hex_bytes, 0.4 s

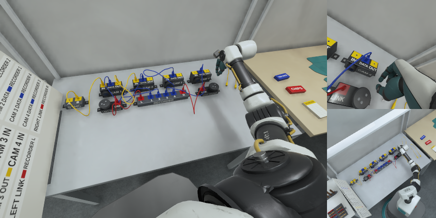R 320 513 649, -1 100 -1, -5 0 100, 0, tips 15 37 123, 16 58 124, 6 44 73, -10 40 65, -22 39 59. Base. Head -29 50. Camera 1403, 2 80 60, 100 -3 0

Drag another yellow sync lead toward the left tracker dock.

7C882D8087FB7BA860FFF80481980080A7CE7FB8077FD7F88027FE7ED8078027F2800800800800800
